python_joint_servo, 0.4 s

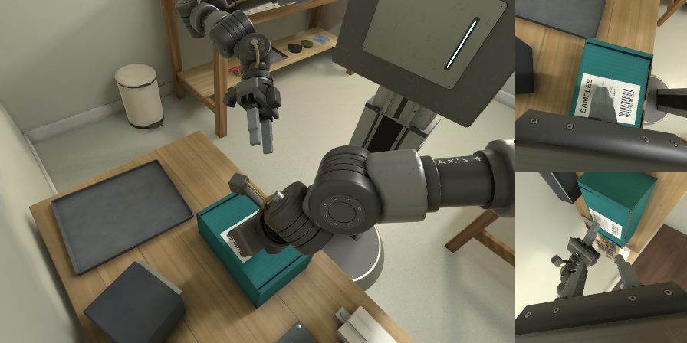R joints 46 54 -60 141 -30 -38 25, 460 -114 1045, 59 69 -42, -64 8 -77, 50. L joints 96 8 -117 74 -38 25 -110, 588 -28 957, -7 -50 -87, -99 14 0, 0. Torso joints 780. Base. Camera 815 157 1468, -52 -40 -75, -68 73 8
right.servo_j([0.811, 0.937, -1.055, 2.455, -0.526, -0.666, 0.431])
right.gripper.move(0.050)
left.servo_j([1.668, 0.133, -2.035, 1.296, -0.659, 0.440, -1.927])
left.gripper.move(0.000)
torso.move(0.780)
base.move(0.000, 0.000, 0.000)

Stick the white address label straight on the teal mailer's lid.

right.servo_j([0.811, 0.937, -1.054, 2.454, -0.525, -0.664, 0.430])
left.servo_j([1.643, 0.091, -2.057, 1.182, -0.651, 0.492, -1.959])
